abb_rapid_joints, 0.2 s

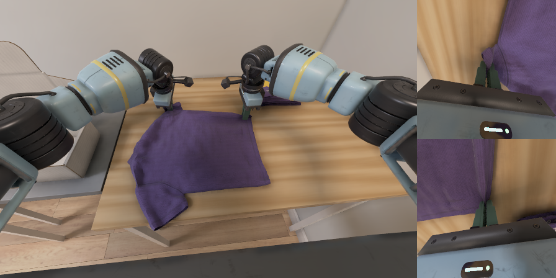R joints 113 23 -89 61 -95 86 -51, 645 -186 23, 0 -1 -100, 100 1 0, 4. L joints 112 10 -87 51 -110 73 -56, 715 100 29, 31 1 -95, -94 17 -30, 6. Torso joints 365. Base. Head -5 52. Camera 204 -6 459, 61 -5 -79, -9 -100 0
T_ROB_R: MoveAbsJ [113.0,22.7,-88.6,61.5,-95.4,86.0,-51.4], vmax, fine, tool0;
T_ROB_R: g_MoveTo 3.8;
T_ROB_L: MoveAbsJ [111.9,9.8,-86.8,51.1,-109.9,73.4,-55.9], vmax, fine, tool0;
T_ROB_L: g_MoveTo 5.7;
Set_torso [365.2];
Set_base [0.0,0.0,0.0];
Set_head [-5.0,52.0];

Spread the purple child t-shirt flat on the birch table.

T_ROB_R: MoveAbsJ [113.2,23.8,-88.7,63.9,-96.4,85.2,-49.9], vmax, fine, tool0;
T_ROB_R: g_MoveTo 0.7;
T_ROB_L: MoveAbsJ [112.5,10.6,-86.8,53.2,-110.2,74.0,-54.1], vmax, fine, tool0;
T_ROB_L: g_MoveTo 6.9;
Set_base [0.1,0.0,0.0];
